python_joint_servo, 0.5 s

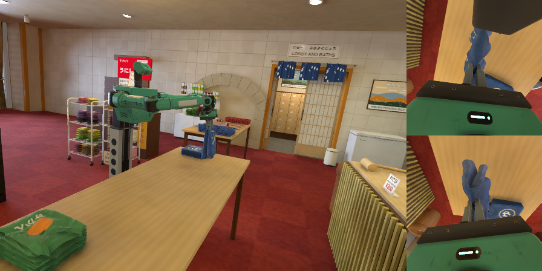R joints 90 8 -76 48 -94 88 111, 796 -35 319, 11 22 -97, -94 -29 -17, 5. L joints 96 17 -90 66 90 -80 -24, 767 57 319, 22 -11 -97, -94 -30 -18, 7. Torso joints 695. Base. Camera 1486 -1502 593, -44 88 -20, 88 46 10
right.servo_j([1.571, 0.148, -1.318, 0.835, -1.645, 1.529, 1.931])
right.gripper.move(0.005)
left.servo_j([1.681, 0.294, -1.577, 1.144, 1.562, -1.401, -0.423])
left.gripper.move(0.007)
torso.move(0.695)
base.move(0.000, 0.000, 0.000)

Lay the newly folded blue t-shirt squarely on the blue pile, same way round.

right.servo_j([1.571, 0.147, -1.318, 0.834, -1.645, 1.529, 1.934])
right.gripper.move(0.000)
left.servo_j([1.681, 0.294, -1.576, 1.143, 1.563, -1.401, -0.425])
base.move(-0.032, 0.155, -0.075)
